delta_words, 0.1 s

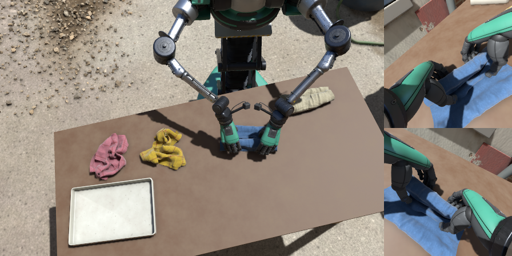R 112 1331 540, 24 97 7, 11 4 -99, 52, tips 15 13 125, 21 81 125, 4 80 125, -13 81 122, -27 83 109. L 210 1330 530, -23 97 10, 25 -5 97, 56, tips 15 -11 124, 21 -82 125, 4 -82 126, -13 -83 122, -27 -85 109. Base. Camera 2154, -6 91 42, 100 7 0

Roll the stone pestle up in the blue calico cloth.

R down 1 near 1 tipaway 0 close 1t500502500i500498500m500499500r500498500l500499500 L right 0 tipaway 0 close 2t500498500i500501500m500502500r500501500l500502500 B500500500
